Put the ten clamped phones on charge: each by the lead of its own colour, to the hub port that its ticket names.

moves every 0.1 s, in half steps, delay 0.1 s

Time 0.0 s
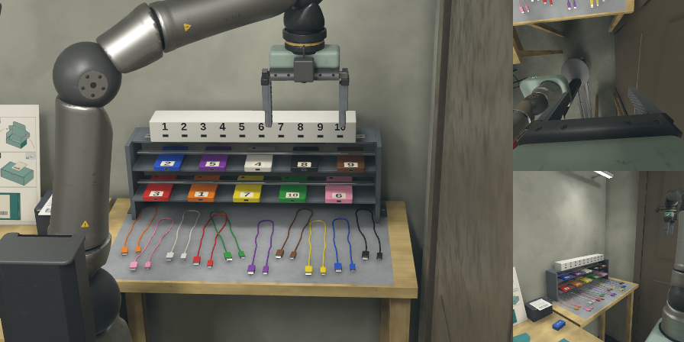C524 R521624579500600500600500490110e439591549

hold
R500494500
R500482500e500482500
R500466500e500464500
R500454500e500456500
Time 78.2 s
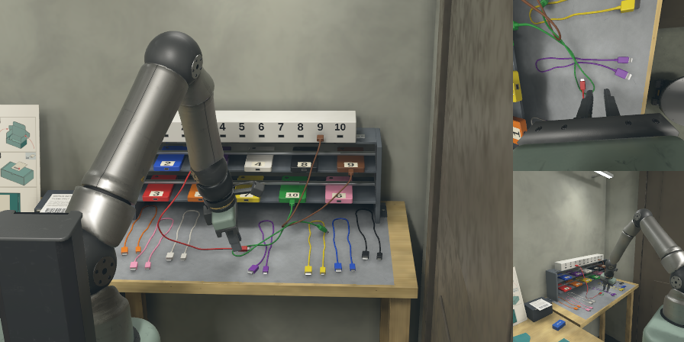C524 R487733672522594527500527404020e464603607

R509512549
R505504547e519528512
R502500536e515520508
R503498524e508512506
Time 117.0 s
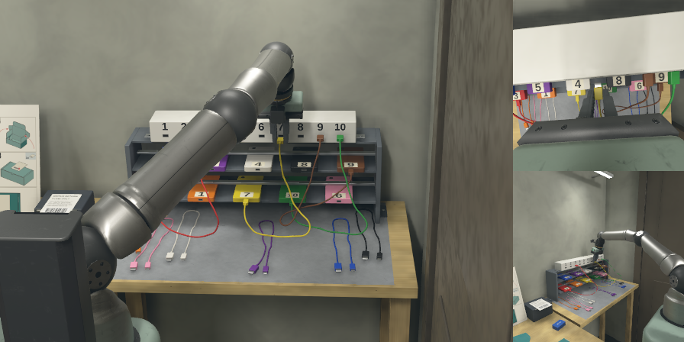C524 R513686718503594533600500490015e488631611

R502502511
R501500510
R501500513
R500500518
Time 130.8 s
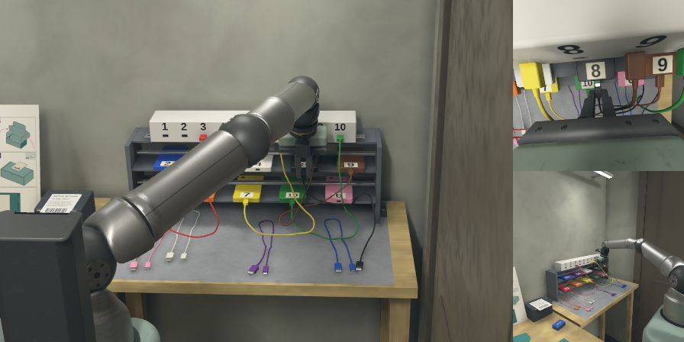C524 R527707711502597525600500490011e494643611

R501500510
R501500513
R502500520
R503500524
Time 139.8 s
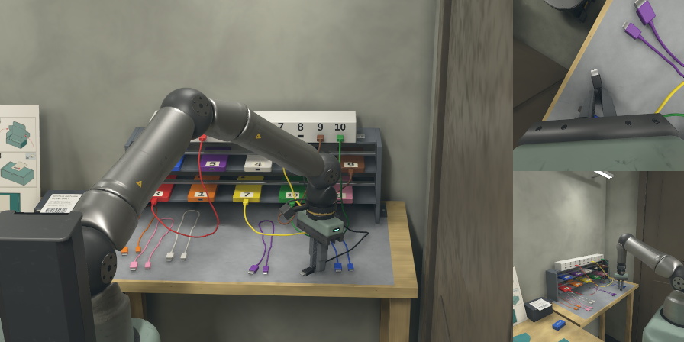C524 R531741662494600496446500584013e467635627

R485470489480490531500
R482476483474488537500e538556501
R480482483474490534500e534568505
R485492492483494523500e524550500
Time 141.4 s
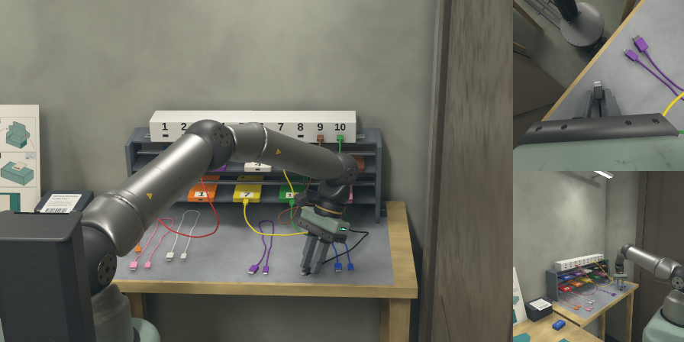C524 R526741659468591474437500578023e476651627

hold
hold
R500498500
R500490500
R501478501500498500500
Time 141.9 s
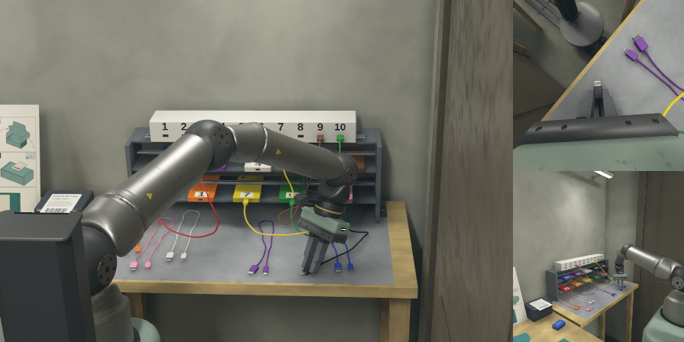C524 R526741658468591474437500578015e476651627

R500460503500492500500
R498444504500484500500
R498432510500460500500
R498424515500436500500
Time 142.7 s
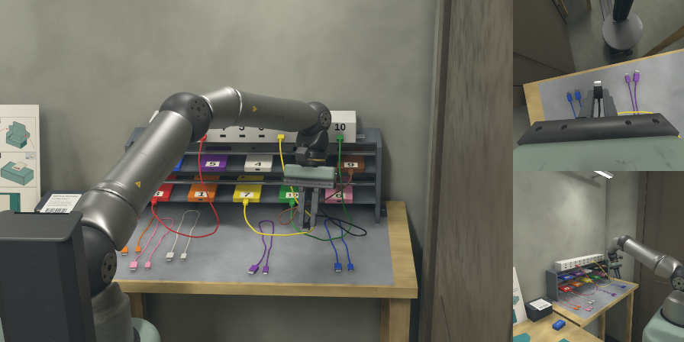C524 R526713664495592460401500513015e466638629

R497438532500402500500
R498452537500402500500
R499466541500402500500
R498472542500402500500
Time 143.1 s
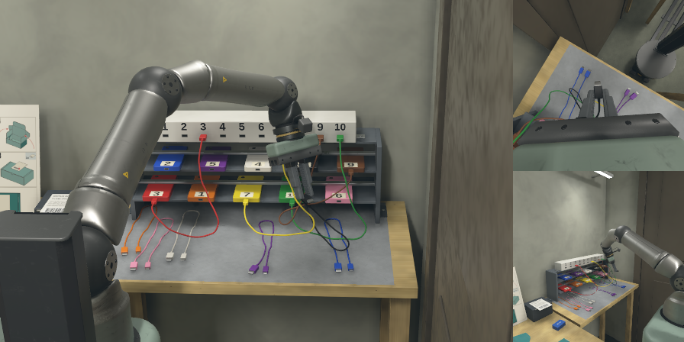C524 R525701672524591467419500442015e453624628

R499474544500402500500
R498474545500402500500
R498476545500402500500
R499476544500400500500
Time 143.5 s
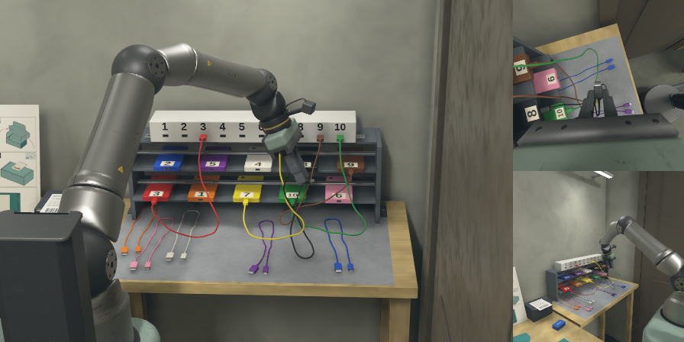C524 R525695682540591492481500402015e447612622

R500476548500400500500
R499476552500402500500
R500476557500402500500
R501476561501402501500
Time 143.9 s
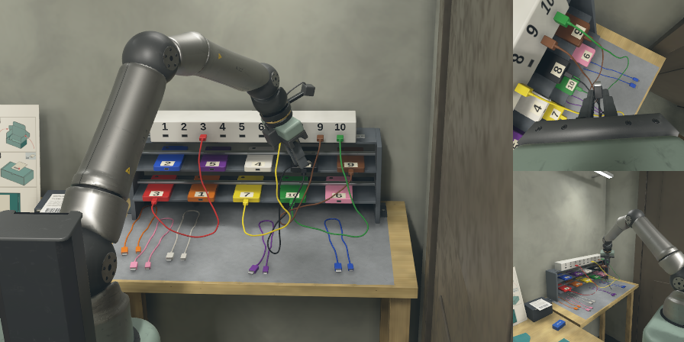C524 R524690693535591522554499416015e454603612

R501478561501402501500
R501480561500406500500
R503486557500426500500
R503496551501446501500
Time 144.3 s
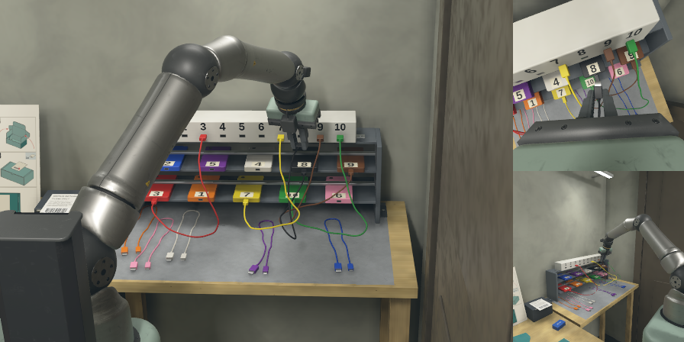C524 R525685706512591539596499472015e472608607

R501504543501470501500
R501508534500490500500
R501508526
R502506517500500500500
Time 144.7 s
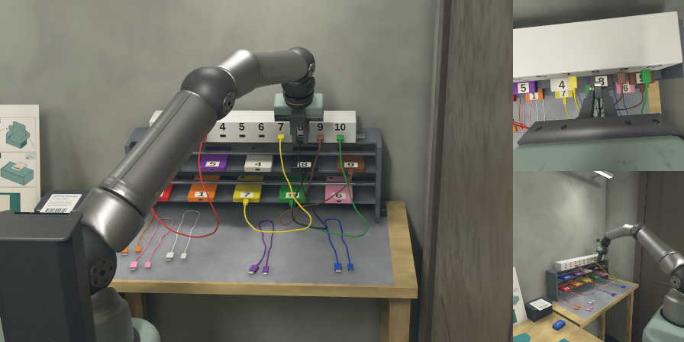C524 R525685715504591541600500491015e479620612

hold
hold
hold
hold
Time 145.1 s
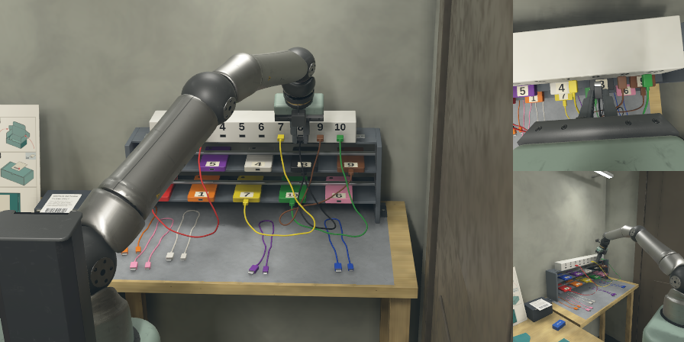C524 R525686716504591541600500490015e479623614

hold
hold
R500502503
hold
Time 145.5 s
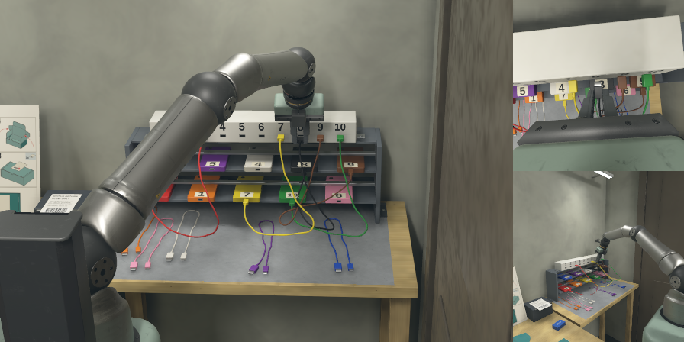C524 R525686716504591541600500490015e479623614

R500502506
R501500507
R501500513
R502500517
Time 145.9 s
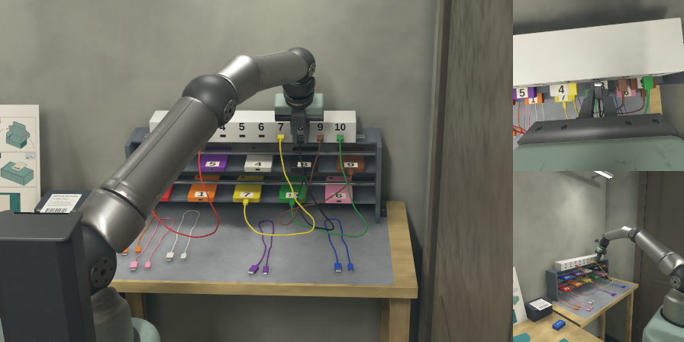C524 R525686718504591541600500490015e479625615

R502500520
R503500521
R503500521
R503500519
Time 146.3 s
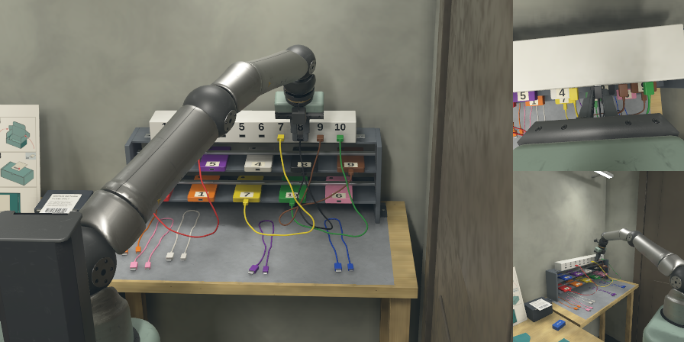C524 R525686720503592539600501491015e479631619

R503500519
hold
R502500511
R503500506
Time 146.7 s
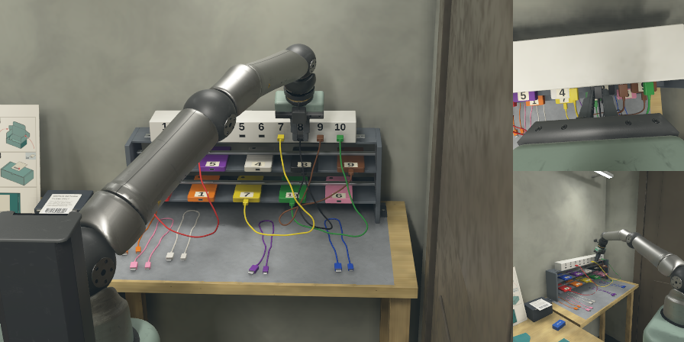C524 R525686720503592538600501491015e478634620

R501500504
hold
hold
R500500503
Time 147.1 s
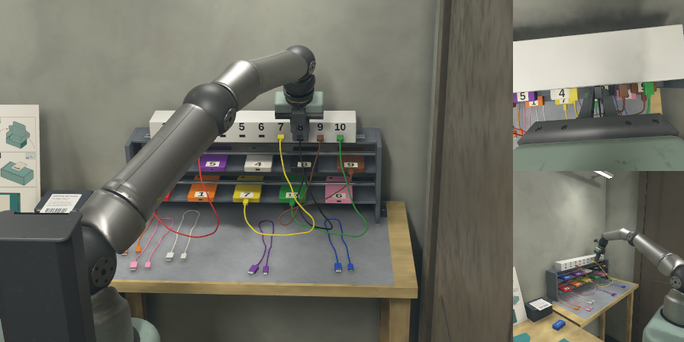C524 R525686720504592540600500491015e478630618

R500500500503500500510
R501500501501500499508
R501498501
R499492496500500500500
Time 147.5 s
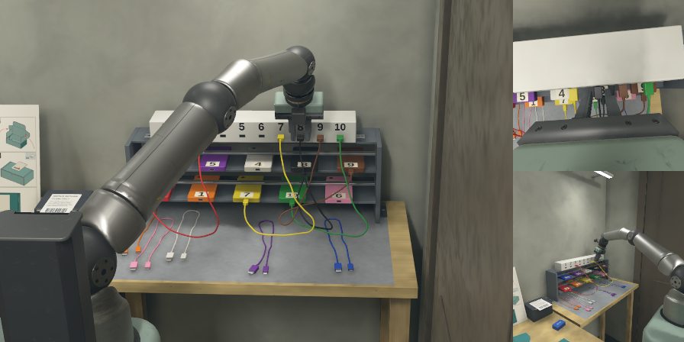C524 R525686720504591541600500491023e478629618

R498482489500502500497
R492470473500510500500
R480468456499522501500
R461478436496544501500
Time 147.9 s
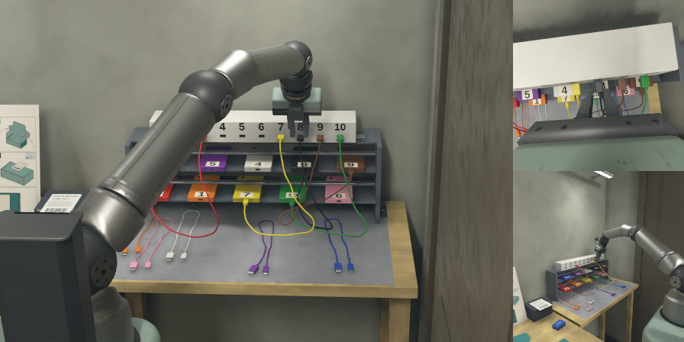C524 R524682716506591540599500485020e477623615

R445494421494564503500
R433502410494576503500
R430508401493584504500
R427518407494588505500
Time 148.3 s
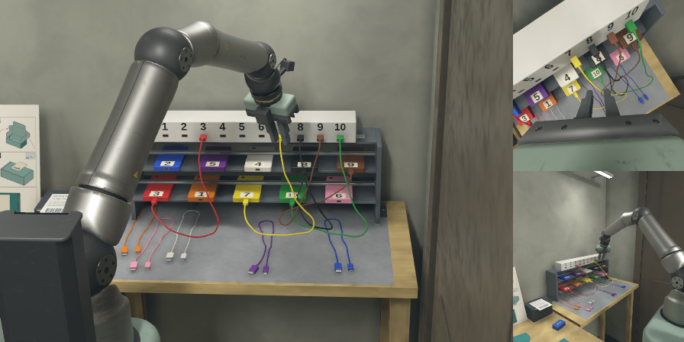C524 R511680698522593530579500439020e461600605

R427526418494592505500
R426538435494596508500
R422550449495598510500
R420558456497600508500
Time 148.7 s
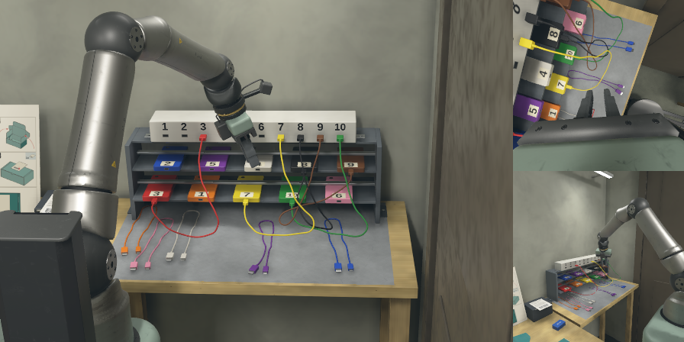C524 R495687681531595507520501402020e441592604

R420558459498602507500
R423560465501602507500
R425568473504600507500
R427578493504598507500e478542541
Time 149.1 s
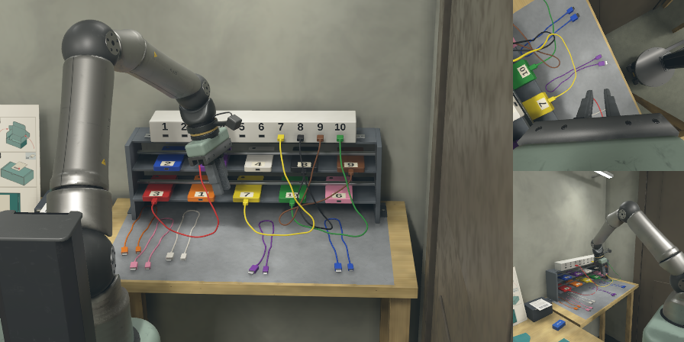C524 R478700673522597486446501416020e429597611

R430586512505598506500e483554550
R432594523507596505500e482560551
R435594529507590502500
R449586524506574500500
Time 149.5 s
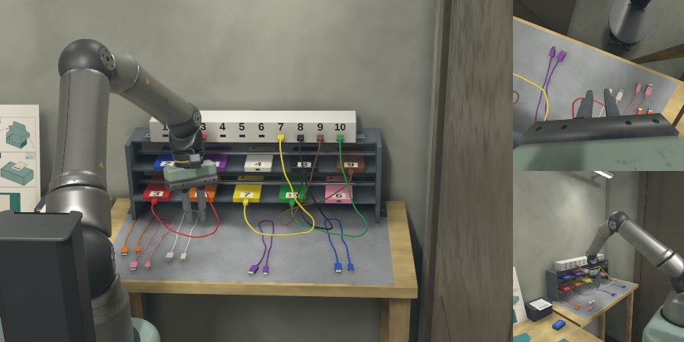C524 R462719676505598480403500474020e424608621

R465572518506554500500
R481550509504530502500
R493530504
R499512501500502500500
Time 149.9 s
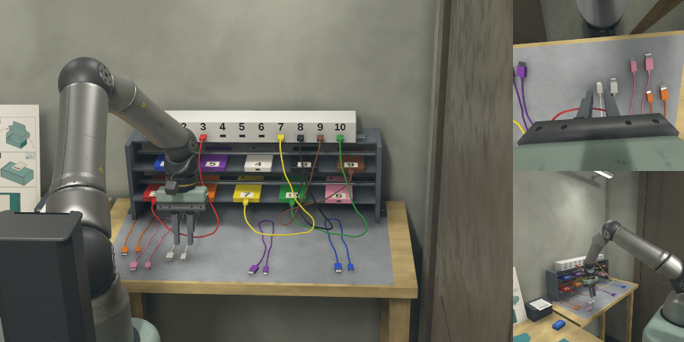C524 R456733679498598482400500509020e421619628

hold
hold
R501500499
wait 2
R499514501
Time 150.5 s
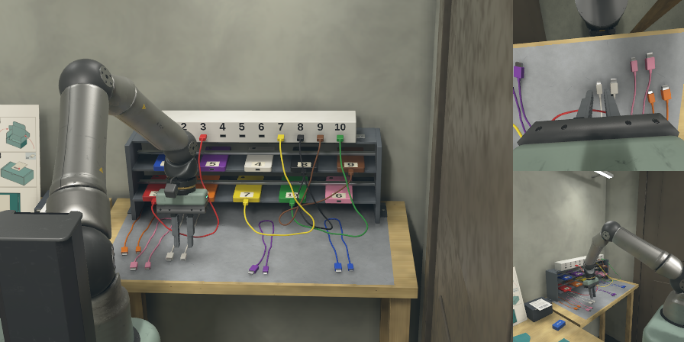C524 R456734679498598482400500509020e421620629

R497528500
R499530501
R500522500
R500514500
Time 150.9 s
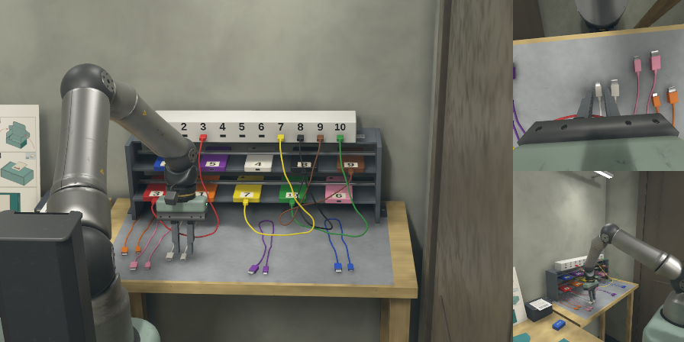C524 R455740679498598482400500509020e421623630

hold
hold
R500500500500500500480
hold
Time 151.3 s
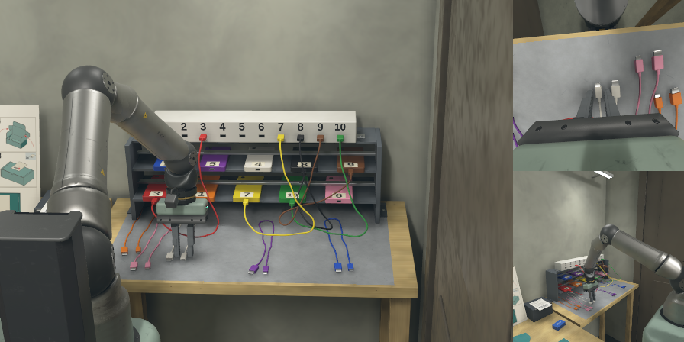C524 R455741679498598482400500509020e421624631

hold
hold
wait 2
R500490500
R499476499
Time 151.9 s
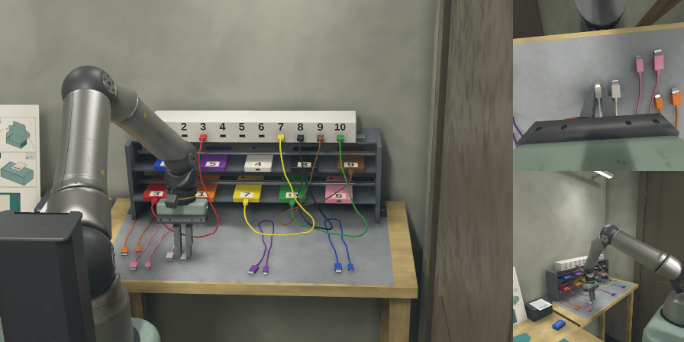C524 R455741679498598482400500509011e421624631

R500454497
R500434494500498500500
R502418493
R507412493500492500500
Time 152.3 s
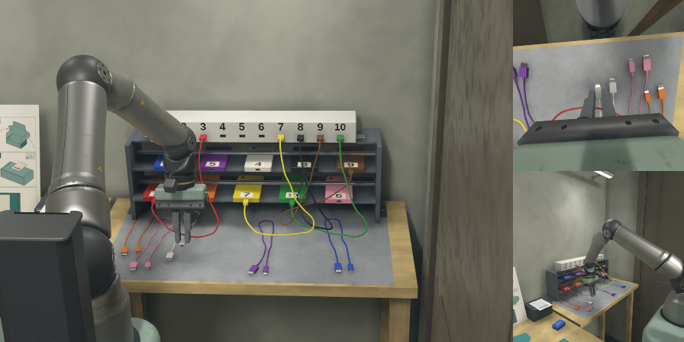C524 R455729678499598482400500508011e420617627

R528420507500474500500
R550432520500456500500
R564448529500434500500
R566464532500416500500
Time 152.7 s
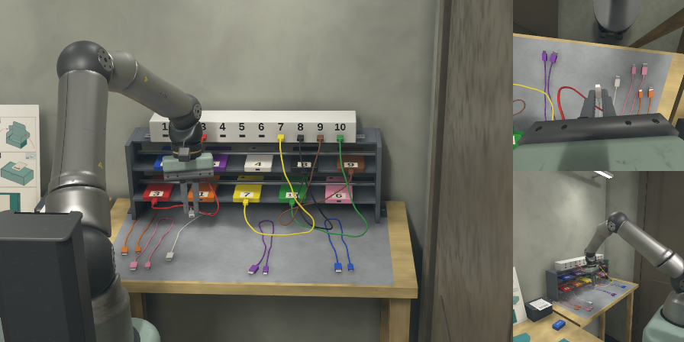C524 R463712681503599483401500483011e423609622

R558478529500408500500
R548486524500404500500
R544488522500402500500
R544488522500400500500
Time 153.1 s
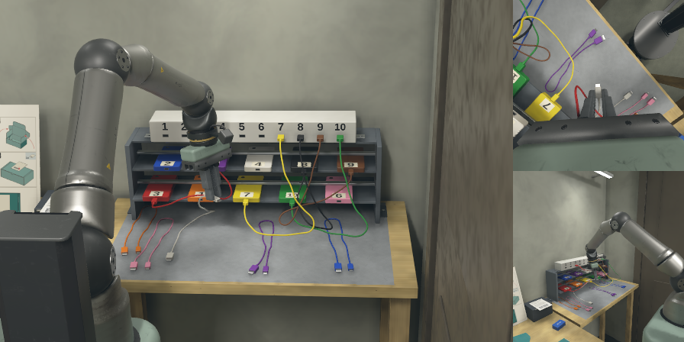C524 R475707687513598489437500422011e431608621

R543488521501400499500
R539488519501402499500
R536488519500402500500
R534490517500402500500
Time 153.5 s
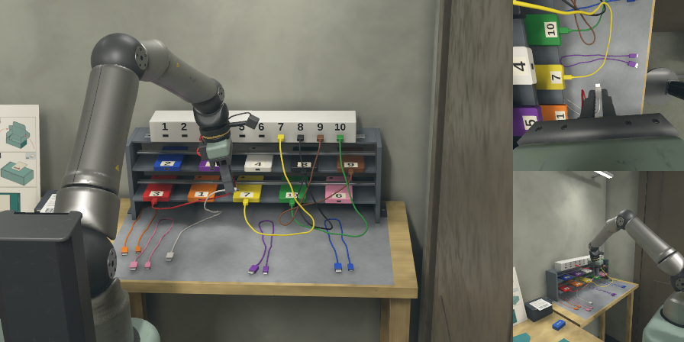C524 R484705691518598502508500400011e439605618

R533488516500402500500
R532488514500400500500
R530490516500400500500
R530490519500404500500e573514480
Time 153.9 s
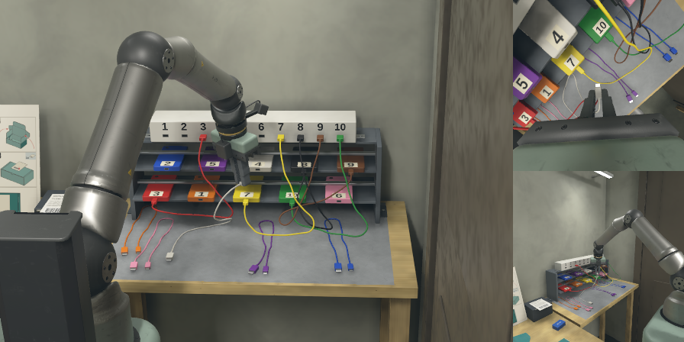C524 R492702695512598513575500433011e452604613

R527494527500416500500
R525502537500432500500
R514510546500458500500
R509516551500480500500
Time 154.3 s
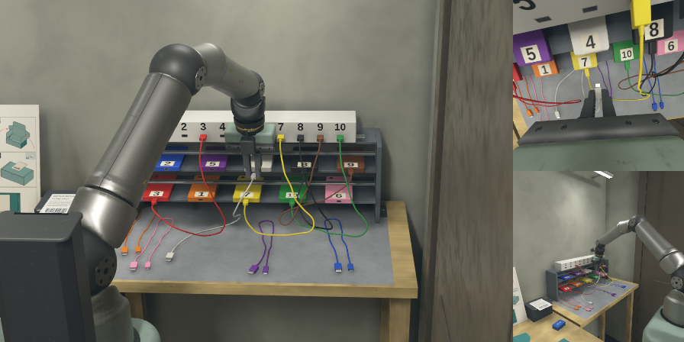C524 R497702702503598517599500485011e466609612

R507516547
R505514539
R501508526
R501504516
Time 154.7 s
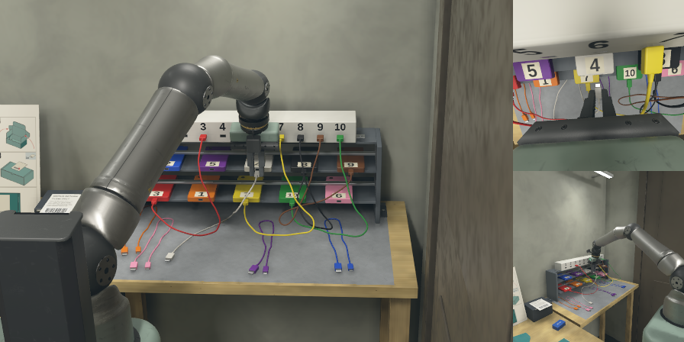C524 R499705711502598517600500490011e468620619

R501502507
hold
hold
hold
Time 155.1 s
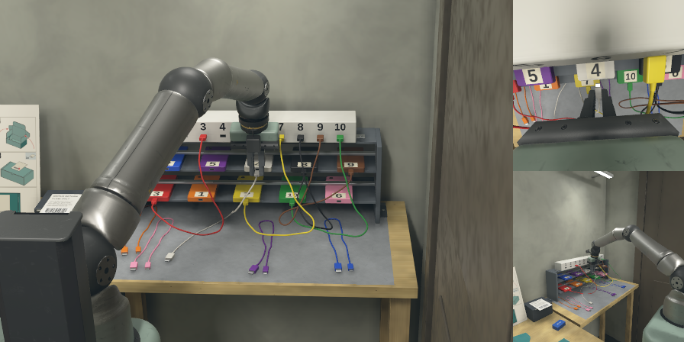C524 R499705713502598518600500490011e468623620

hold
hold
R500500503
R501500507503500500500
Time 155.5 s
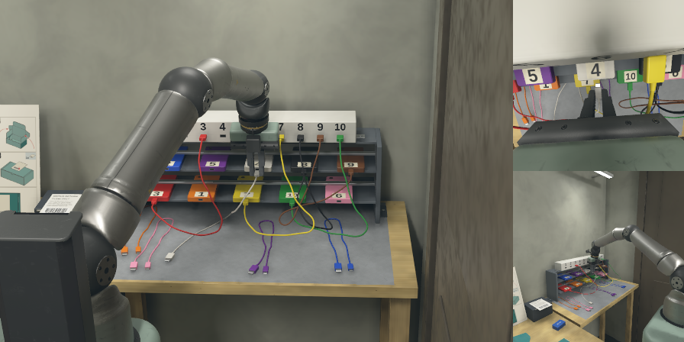C524 R499705713502598518600500490011e468623620

R500500508
R500500508
R499500511
R502500514
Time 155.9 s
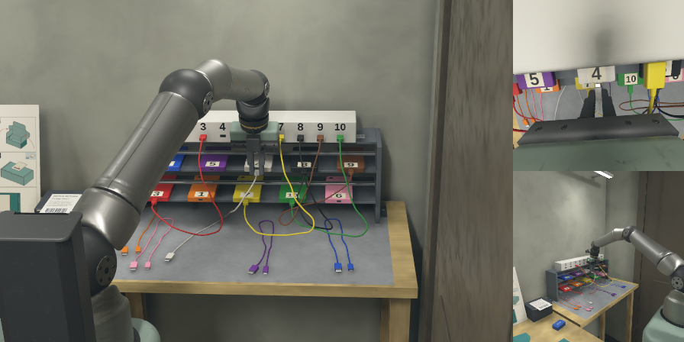C524 R499705715502598519600500490011e468624621

R502500514
R502500520
R503500524
R503500521
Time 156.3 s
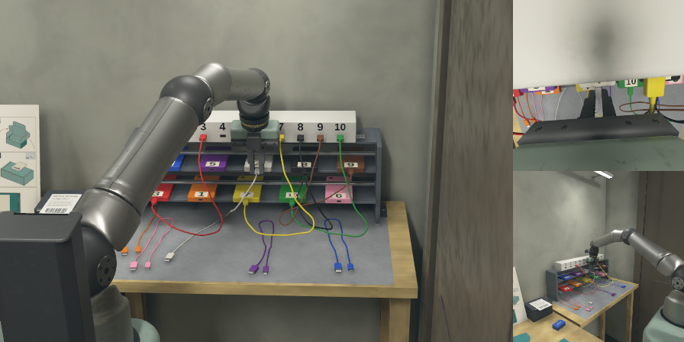C524 R499705716501599517600500490011e468627623

R503500521504500499500
R503500519
R502500511
R501500504
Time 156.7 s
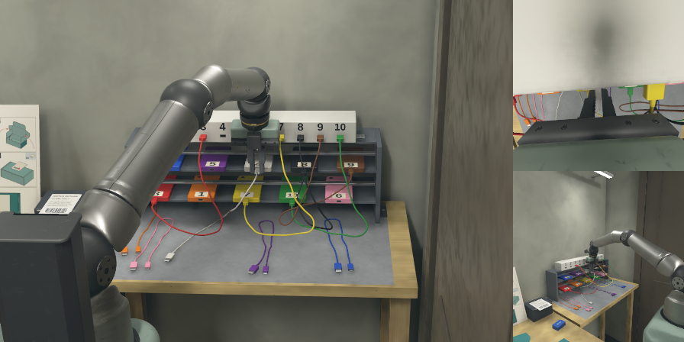C524 R499705716501599516600501491011e468630624

hold
R501500504
hold
hold
R501500501
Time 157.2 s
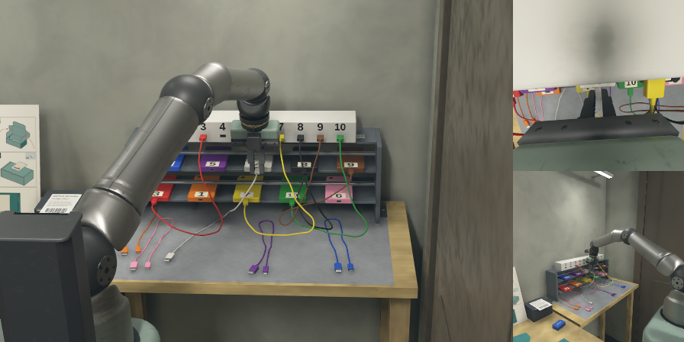C524 R499705716501598518600500491011e468627623

R500500500501500499510
R500500500501500499508
R500498500
R500492497
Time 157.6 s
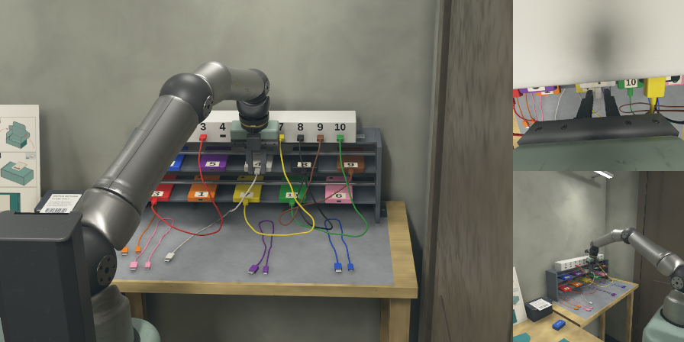C524 R499705716502598519600500491019e468626623

R499482490
R498464477
R498448467
R494438457500498500500
